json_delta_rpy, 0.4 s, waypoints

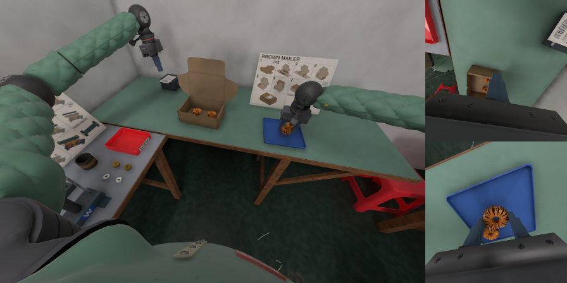R 728 -228 64, 17 -2 -98, 10 99 0, 52. L 855 467 240, -2 -17 -98, 100 -9 0, 0. Base. Camera 139 17 546, 65 15 -75, 22 -98 0

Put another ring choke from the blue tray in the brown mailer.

{"right": {"position": {"x": 20.6, "y": 142.4, "z": 35.0}, "rotation": {"roll": 0.2, "pitch": -0.1, "yaw": 0.0}, "grip": 0.38}, "left": {"position": {"x": 1.1, "y": 1.2, "z": 0.0}, "rotation": {"roll": -0.1, "pitch": 0.0, "yaw": 0.0}}, "base": {"forward": 0.0, "left": -0.1, "turn_left": -0.1}}
